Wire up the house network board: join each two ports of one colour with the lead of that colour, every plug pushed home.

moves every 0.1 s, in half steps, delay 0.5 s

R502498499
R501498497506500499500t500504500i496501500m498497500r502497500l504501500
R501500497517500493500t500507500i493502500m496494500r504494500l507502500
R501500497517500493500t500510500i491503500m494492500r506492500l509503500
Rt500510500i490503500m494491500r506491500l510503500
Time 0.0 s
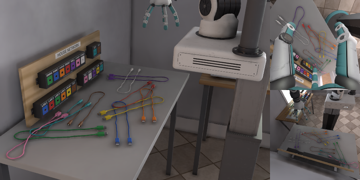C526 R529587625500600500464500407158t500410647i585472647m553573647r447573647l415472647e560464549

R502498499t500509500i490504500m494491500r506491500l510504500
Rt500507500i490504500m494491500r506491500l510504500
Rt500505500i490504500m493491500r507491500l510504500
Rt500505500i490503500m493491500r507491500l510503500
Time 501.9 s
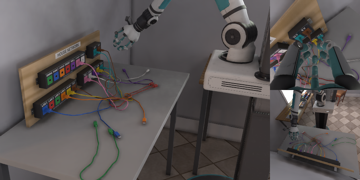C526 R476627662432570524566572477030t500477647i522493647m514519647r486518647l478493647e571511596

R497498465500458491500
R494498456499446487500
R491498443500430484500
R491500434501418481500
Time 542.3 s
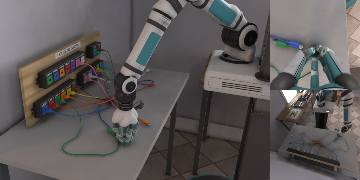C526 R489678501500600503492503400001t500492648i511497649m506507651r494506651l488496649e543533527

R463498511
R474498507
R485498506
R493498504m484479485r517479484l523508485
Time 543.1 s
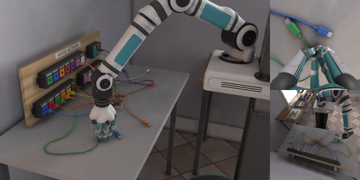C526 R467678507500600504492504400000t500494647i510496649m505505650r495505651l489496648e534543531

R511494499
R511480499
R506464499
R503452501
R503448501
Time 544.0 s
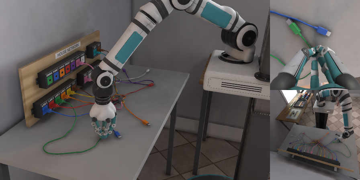C526 R468673507500600504492504400000t500494647i510496649m505505650r495505651l489496648e537538532

R502496503i492504495r506492496l508504495
R502476508502500499500t500502498i495503496m499496498r503495497l504503496
R502450520504500500500t500493499i504500497m505504499r497504498l496500497
R500460550513502499500t500485499i512498498m512513498r489514499l489498498
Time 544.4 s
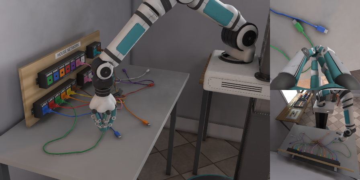C526 R468666507500600504492504400000t500493648i511496649m505505650r494505651l488496649e539535533

R502490581524504498500t500485499i512497498m511513496r489514497l489498499
R499520576523502496500m510512497r492511497
R499534548515502498500i505498500r497505497l496498500
R502534524i501499500m501503500r500502499l499499500
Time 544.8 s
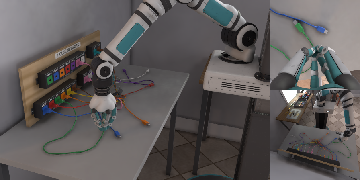C526 R468663508500600505492505400000t500492647i512496649m505505650r493505651l487495648e540532534

R503524510503500501500r501501500
R504512503i499500500l501500500
R502504499m499500500r501500500
R502500499r501500500
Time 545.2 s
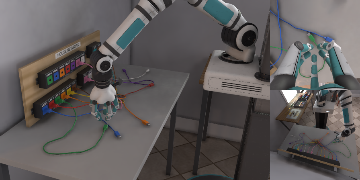C526 R467663522502598519491519402030t500477646i524493646m515516647r484517647l477493647e538534536

Ri499500500m499500500
Rr501500500
Rt500501501i498500500m499500500r501500500l501500500
Ri499500500m499500500
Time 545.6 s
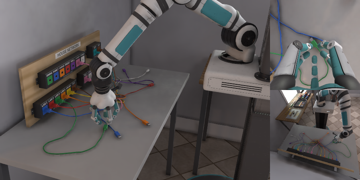C526 R468668524502598521490521403032t500476646i524493646m515518647r485519647l477493647e537536536

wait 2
R504510507500502500500
R504526516500504500500
R504534519498504501500
R504532516497502502500
R504526511496500500500
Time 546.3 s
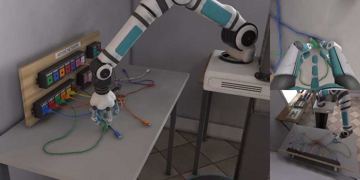C526 R467668524502598521490521403030t500477647i522493646m514518647r486519647l478493647e537536536

R504520507496500500500
R502512503
R504504503
R503502501
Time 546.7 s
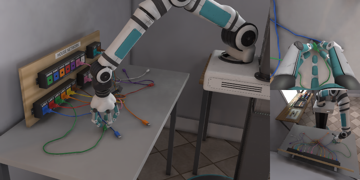C526 R468674527502598520488520403030t500477647i522493646m514518647r486519647l478493647e534540537

hold
hold
R503502496i499500500m499499500r501499500l501500500
R502502495i496501500m497496500r503496500l505501500
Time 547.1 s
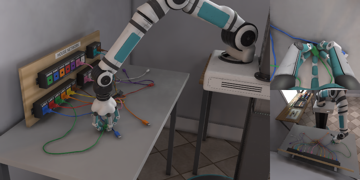C526 R468678528502598518488518402030t500477647i522493646m514518647r486519647l478493647e533541537

hold
Rt500502499i496502500m496496500r503496500l505502500
Ri496502500m499500500r501500500l505502500
Ri496502500l505502500
Rt500502499i495501500l505502500
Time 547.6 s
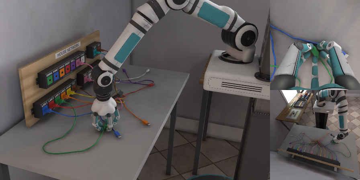C526 R468678528502598518488518402030t500476647i522493646m514518647r486519647l478493647e533541537

R503500501i495501500
R503494498504500500500i495501500m499500499l500500499
R503484496511500499500t500507497i493502496m494492496r505492496l509503495
R502472495517500497500t500516492i480506486m486480486r513481487l523507485
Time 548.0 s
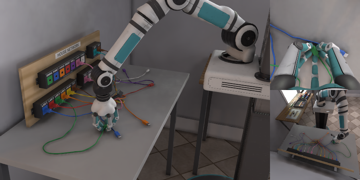C526 R468678527502598518488518402027t500475647i517495647m512516647r488516647l484495647e533541537

R501466493520500498500t500524486i469510474m480472476r520472476l534510474
R502470492518500499500t500522486i468511472m479473474r520473474l535511471
R501476493512500500500m480474476r519474476
R501486497m481475477r518476477
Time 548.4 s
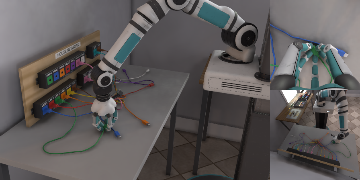C526 R468677527503598521488521403027t500476647i514496648m512517647r488517647l485496648e534542536

R503494501502500499500m481475476r519475476l534512471
hold
hold
hold
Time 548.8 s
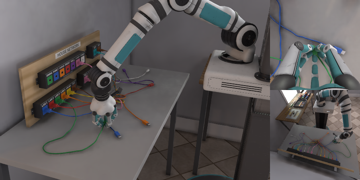C526 R468671526504594533488533406017t500481645i513495646m509512645r491512645l487495647e535541532

R499462503500496500500
R492426507502488499500t500527481i464513465m478470469r522470469l539513463
R473416517505466502500t500528480i462513463m477469467r523469467l540514461
R454426528510442501500
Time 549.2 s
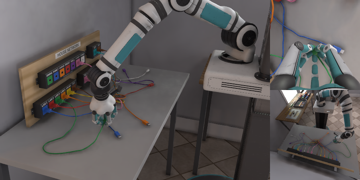C526 R468670526504594534488535407017t500481645i513495646m509512645r491512645l487495647e535542532

R443436534513430502500
R442446535514428504500
R443450534512426505500
R443448534511426508500
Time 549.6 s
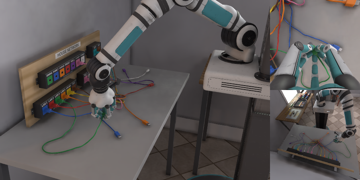C526 R465658527499593536500536407016t500481645i512495646m509511644r491512644l487495646e539535533

R443448537510428510500
R438452537509430511500
R423460543506436510500
R411470545505446509500
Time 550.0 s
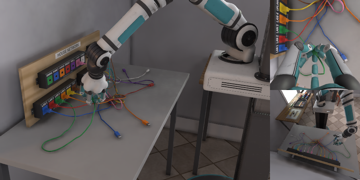C526 R451646534477589538547545424016t500481645i512495646m509511644r491512644l487495646e542528537

R417488539503468505500
R433502528499488503500
R457506517
R476502511
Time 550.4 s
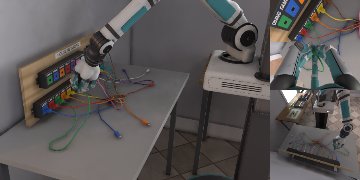C526 R435636542454585525574553459016t500481645i512495646m509511644r491512644l487495646e545523545

R490500506
R497498504
hold
hold
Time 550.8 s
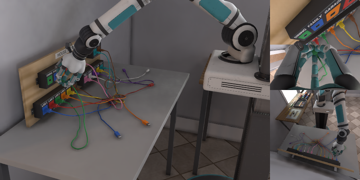C526 R420636548449584519579555471016t500481645i512495646m509511644r491511644l487495646e538529550

hold
R493500504
R485502506501498502500
R487500505
R491496505
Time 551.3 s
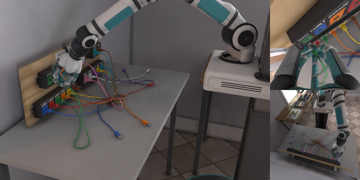C526 R418636549448584519578555471016t500481645i512495646m509511644r491511644l487495646e537531550

R496496505
R497498504
R495498503499500498500
R491498505498500497500
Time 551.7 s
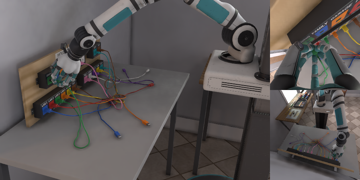C526 R415637550448583519578555472016t500481645i512495646m509511644r491511644l487495646e536533550

R490498506497500495500
R488496507499500494500
R490498506500500496500
R490498506499500498500
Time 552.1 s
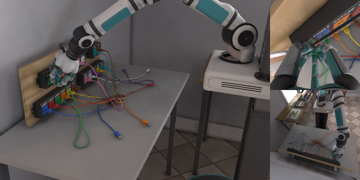C526 R414636550448583519578555472016t500481645i512495646m509511644r491512644l487495646e535534550

hold
hold
R497498504i463513464l540513462
R503498501t500521487i471510475m482476478r517476478l531510474
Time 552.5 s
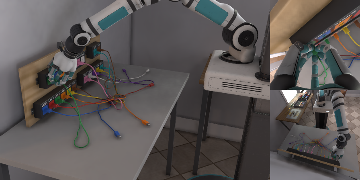C526 R413636551452586518581552471016t500481645i512496646m509512644r491512644l487496646e533536551

R505500502503500510500t500508496i491503492m494492494r506492494l510503491
R508500502507500521500t500497501i507498500m503505501r497505501l493498499
R510500501510500526500t500496502i510498501m505507502r495507502l490498500
R509502500509500525500t500496502i511497502m505508503r495508503l490497501
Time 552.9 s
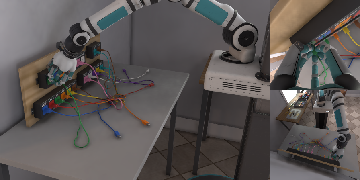C526 R413636550452586518581551471016t500481645i512495646m509512644r491512644l487496646e533536551

R508502498507500521500i507498501
R506500499506500519500i502499501m501502501r499502501l498499501
R506500499506500519500i499500500l501500500
R508502498507500521500t500500499
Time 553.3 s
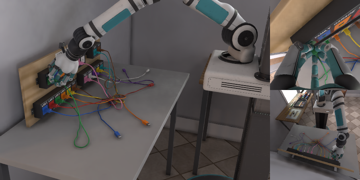C526 R413636551441578521574562474022t500479646i517494645m511514645r489515645l483494645e536532550

R509502500507500521500r501499500
R507502501508500523500
R507502501511500528500
R508502498510500531500
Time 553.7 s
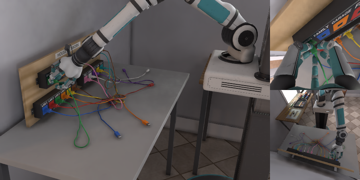C526 R414637550431567525563574477032t500476647i523492647m514519647r486520647l477492647e537531548

R505500497507498521500
R503498498
Rt500501500
hold
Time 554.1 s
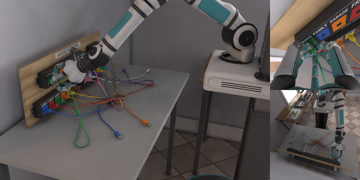C526 R415637550420552529549585483031t500476646i522493647m514519647r486519647l478493646e537532546

Ri498501500m498498499r502498499l502501500
Rt500504500i495502500m497495499r503495499l504502500
Rm497495500r503495500
Rt500504500i495502500m497496500r503496500l505501500
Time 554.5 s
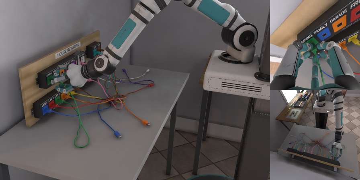C526 R415637550415544530542590486030t500477646i522493647m514519647r487519647l478493646e536534545

Rt500504500i495502500m497496500r503496500l505501500
Rt500504500i495502500m497496500r503496500l505501500
Rt500504500i495502500m497496500r503496500l505502500
Rt500499500i499500500m497496500r503496500l505502500
Rm497496500r503495500l500500499
Rm497496500r504495500l500500499
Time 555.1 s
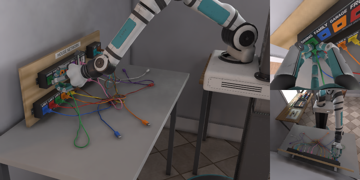C526 R415637550415544530542590486020t500481646i517494647m511514647r490514647l482494647e536534545

Ri499500499m496495499r501499499
Rt500509496i486504492m492490492r508489492l514505493
Rt500523485i468511475m481475474r519474473l532510476
Rt500534474i456514456m474466454r527465454l544514457
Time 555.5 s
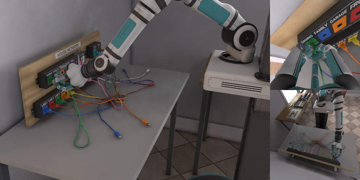C526 R415637549415544530541590486013t500483647i515496648m508510647r493510647l486496648e536534545

Rt500534472i455514451m474465451r526464450l545514452
Rm475466453r526465452l544513453
Ri458511454l543510454
R499498503
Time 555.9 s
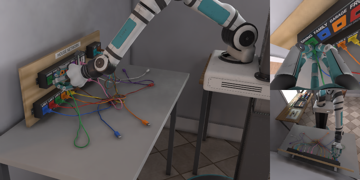C526 R415637549415544530542590486006t500484646i513496646m505506646r495506646l487496646e536534545

R496496505
R490496508
R484494509
R478494510
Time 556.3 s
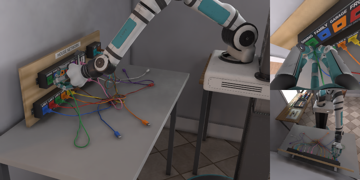C526 R415637549415544530541590486003t500486645i511500645m504506645r496505645l489499645e536534545

R475492512
R468490513t500531474
R461488517
hold
hold
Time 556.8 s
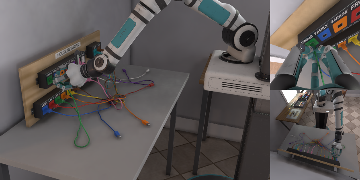C526 R414637550415544530542590486003t500486644i512500645m504506645r496505645l489499645e535535545

R472492511t500529476i458510456m475466454r525466454l542509456
R483494507t500520485i468507472m482474471r518475471l532506472
R495496503t500503497i491499493m497495492r503496493l508499493
R503498501t500491502i509494501m508510501r492511501l491494501
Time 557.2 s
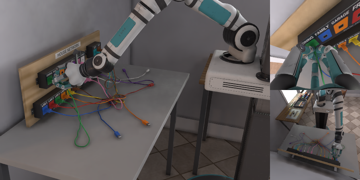C526 R414637550416546529543589486003t500487644i512501645m505507645r496506645l489500645e535535546

R507498501t500489503i510493502m509512502r490513502l490493502
R511494499t500489504r491512503
R516492496t500495502i505496502m504506502r495506502l494497502
R521488493499500498500t500499501
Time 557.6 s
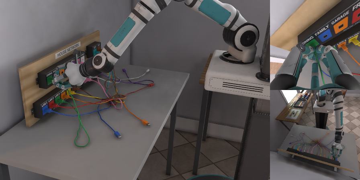C526 R414637550416545530543589486003t500487644i512501645m505507645r496506645l489500645e535534546

R528478493496502489500t500502499l499500500
R533464493492502477500
R535458492488500470500
R551460490488502470500
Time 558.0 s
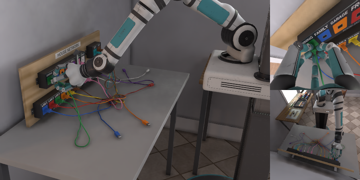C526 R415636550415544530542590486030t500476647i521494646m513518646r487518646l480493646e536533545

R576464492489508472500
R593474510488520475500
R593486549488538479500
R589498581490552483500
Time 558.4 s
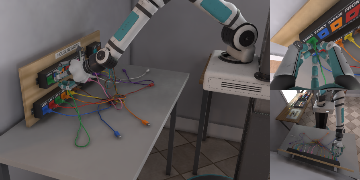C526 R421632548421555529551584482030t500477646i521493647m513519647r486519647l478493646e543524546

R586504597491558484500
R585504599490560487500
R585502599489560488500
R586502601487560489500
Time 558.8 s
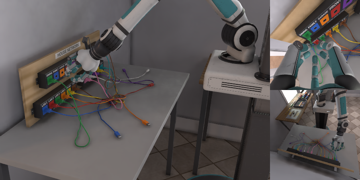C526 R438625549436571530564570468030t500477646i521493647m513519647r486519647l478493646e554514548

R584500602488560491500
R584502602486560492500
R583502600484560493500
R584502602484558495500
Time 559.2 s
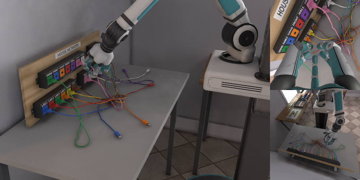C526 R456626569460580546551561439030t500477646i521493647m513519647r486519647l478493646e558510553

R584500602485558497500
R585500599486558499500
R585500599485558502500
R583500600486558503500
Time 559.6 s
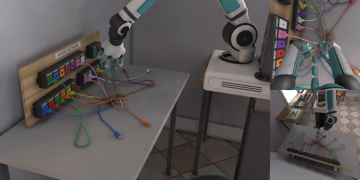C526 R474627590487587548522550416030t500477646i521493647m513519647r486519647l478493646e562507561

R583500600485558506500
R584506597486556508500
R584516597488556507500
R572540584490548508500
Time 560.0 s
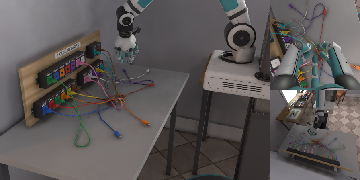C526 R493628612507592538483539409030t500477646i521493647m513519647r486519647l478493646e567505571

R552576560494534506500
R531606535497520504500
R513620516
R504612503500502500500
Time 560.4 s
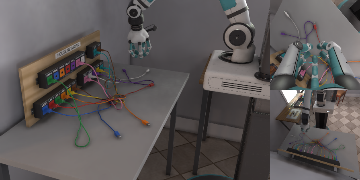C526 R511629633515596522444527421030t500477646i521493647m513519647r486519647l478493646e571505582

R501590497
R501564497
R503542498
R502522499
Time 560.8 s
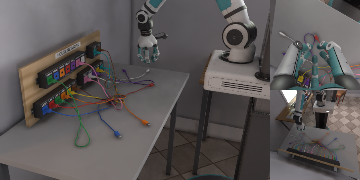C526 R520648645516598514427521435030t500477646i521493647m513519647r486519647l478493646e564514594

R502508499
hold
hold
hold
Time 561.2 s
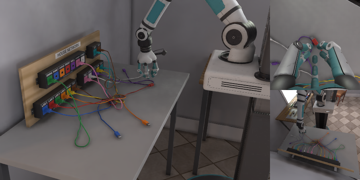C526 R520666644516598513426521436030t500477646i521493647m513519647r486519647l478493646e557522600

hold
hold
hold
R500500500
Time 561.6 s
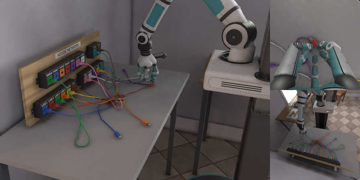C526 R520668644516598514427521435030t500477646i521493647m513519647r486519647l478493646e557523600

R499500498
hold
R502498499
hold
R504500500
R511512503
R517524506
R518532508499500503500
